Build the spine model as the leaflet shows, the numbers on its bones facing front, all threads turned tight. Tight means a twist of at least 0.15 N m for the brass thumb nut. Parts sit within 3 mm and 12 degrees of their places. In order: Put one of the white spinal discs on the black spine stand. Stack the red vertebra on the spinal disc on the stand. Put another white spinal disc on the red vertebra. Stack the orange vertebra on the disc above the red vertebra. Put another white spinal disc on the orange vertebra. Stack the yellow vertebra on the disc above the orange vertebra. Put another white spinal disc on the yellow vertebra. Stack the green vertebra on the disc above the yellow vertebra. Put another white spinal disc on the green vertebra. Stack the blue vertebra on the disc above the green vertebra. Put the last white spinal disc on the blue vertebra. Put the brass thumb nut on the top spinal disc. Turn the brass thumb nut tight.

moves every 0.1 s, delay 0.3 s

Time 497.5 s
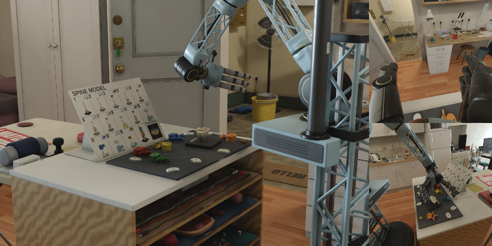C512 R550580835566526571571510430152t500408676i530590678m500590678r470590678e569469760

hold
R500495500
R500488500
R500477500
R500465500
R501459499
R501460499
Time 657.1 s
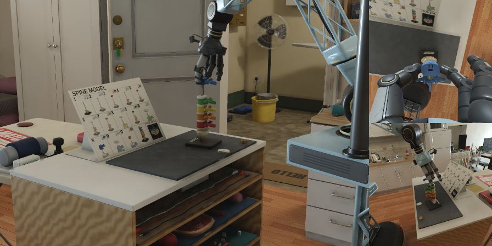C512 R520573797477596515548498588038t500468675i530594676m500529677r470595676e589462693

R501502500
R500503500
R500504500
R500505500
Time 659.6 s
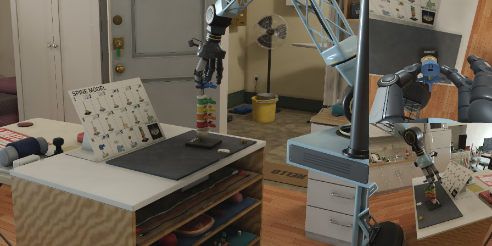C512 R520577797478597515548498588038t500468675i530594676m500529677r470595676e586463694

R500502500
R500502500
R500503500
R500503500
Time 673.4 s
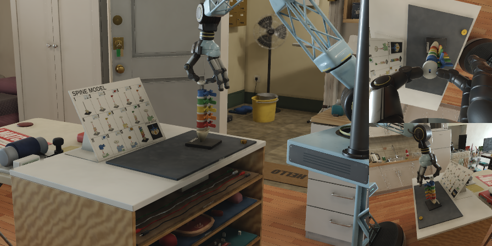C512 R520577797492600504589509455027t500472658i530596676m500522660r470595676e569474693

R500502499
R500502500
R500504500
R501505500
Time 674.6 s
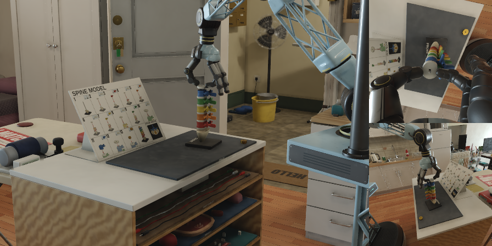C512 R520582797493600504589508455027t500472658i530596676m500522660r470595676e567476693

hold
hold
hold
R500500501498500497500e491508502
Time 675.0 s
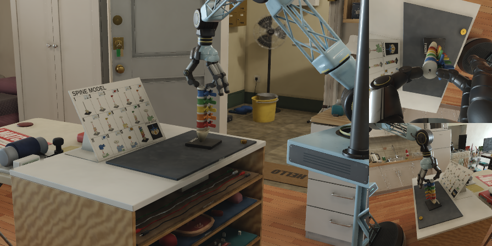C512 R520583797496600503589505455027t500472658i530596676m500522660r470595676e566477694

R499501501497500494500
hold
R500501500
hold
hold
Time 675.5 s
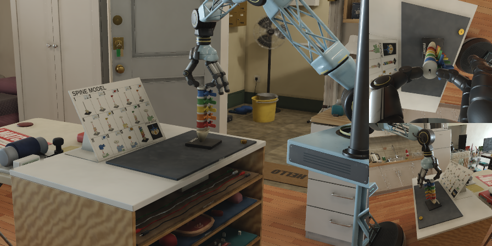C512 R520583797501600500589499455027t500472658i530596676m500522660r470595676e562480695

hold
Rt500505498i500499500m500492497
Rt500502499m500497499
Rt500499500i500501500m500501500
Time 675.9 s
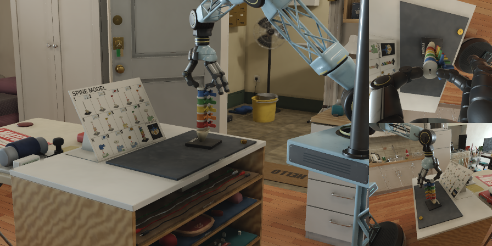C512 R520583797501600500589499455027t500472658i530596676m500522660r470595676e562481695

Ri500501500
Rt500498500
Rt500497500i500508496m500504500r500508496
Ri500516491m500505500r500519490
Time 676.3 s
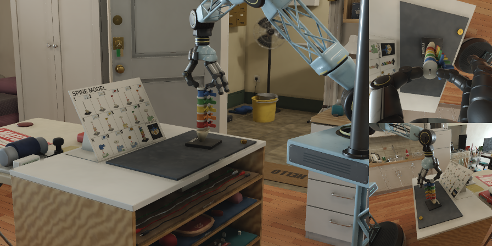C512 R520583797501600500589499455027t500472658i530596676m500523660r470595676e562481695

Rt500499500i500521487m500504500r500520489
Ri500519487r500519488
Rr500512490
Ri500508493m500501500r500509493
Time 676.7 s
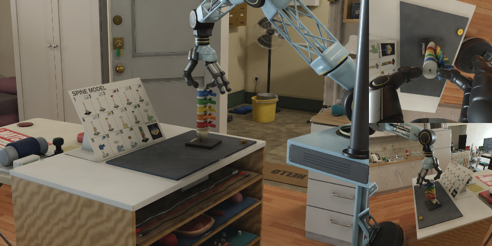C512 R520583797501600500589499455034t500470658i530610669m500527660r470611668e562481695

R500498500t500496500m500504500
R500496500i500503497
R500493500i500505496r500501499
R500490500
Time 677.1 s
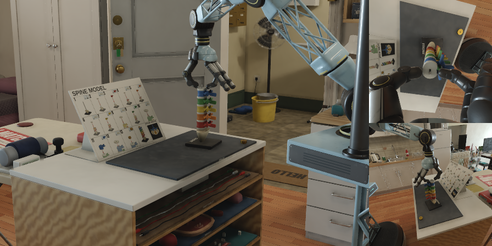C512 R520583797501600500589499455036t500469658i530621660m500528660r470624658e562480695

R500487500i500504497
R500487500i500501499
R500491500
hold
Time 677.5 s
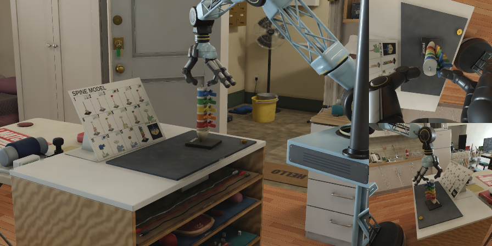C512 R520578797501600500589499455042t500466658i530625657m500531660r470624657e563479695

hold
Ri500502498
R501500501500499500500
R506499503502495501500
R513498506504489503500
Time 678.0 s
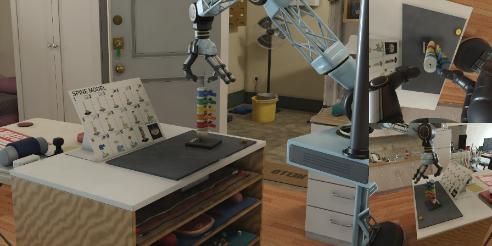C512 R520576797501600500589499455042t500466658i530623659m500531660r470624657e564479694

R523498508508480506500
R530499511511473507500i500503497
R535502511513470505500
R537507510513469503500t500501500
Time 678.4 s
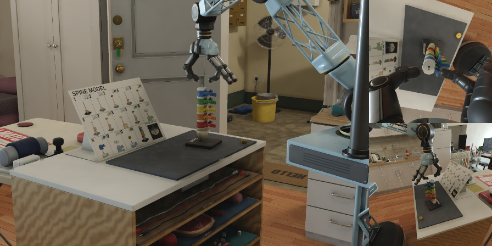C512 R523576799498600504594504466042t500466658i530623659m500531660r470624657e571473693

R536513507513468501500
R534516504512468499500
R531521501511468496500
R529526499510468493500t500501500m500499499
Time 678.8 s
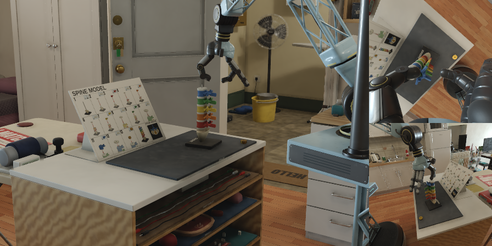C512 R538578804485597518598512514042t500466658i530622659m500531660r470624657e589462694

R527531497509468492500
R524535495508468491500m500499500
R522538494506468490500
R518540492505468489500
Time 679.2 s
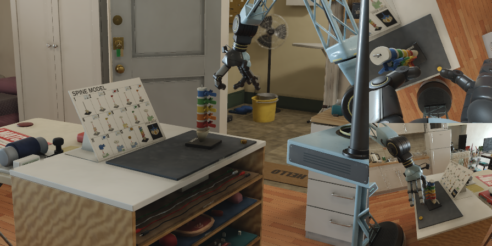C512 R551588805481595525580500561041t500467658i530622659m500531660r470625657e600458698

R517541491505467489500
R515541491504467489500
R514541492503469490500
R512540493502471491500
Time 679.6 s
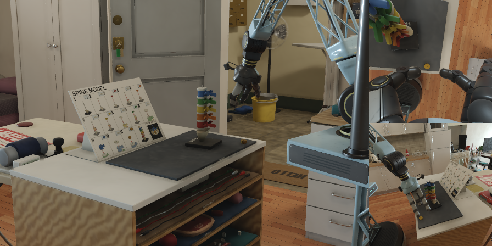C512 R560605802483595525540483590040t500467658i530622659m500530660r470625657e602460707

R509533496501479493500
R504525499501488496500
R500514500500495499500
R501504501500499500500
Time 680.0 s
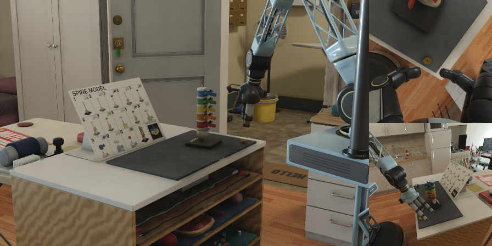C512 R566624798487597522490477597040t500467658i530622659m500530660r470625657e601465718

hold
hold
R499502501498496498500
R498504503497491496500
